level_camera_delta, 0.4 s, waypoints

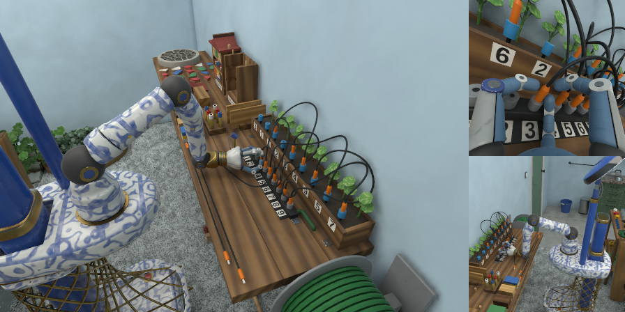R 95 686 886, 100 3 7, 7 2 -100, 23, tips 0 -21 133, 18 10 132, -12 12 130. Base. Camera 750, -2 61 79, 100 3 0

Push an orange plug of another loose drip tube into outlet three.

R481498498500500500505t500502500i500500500m488498504 B500500500
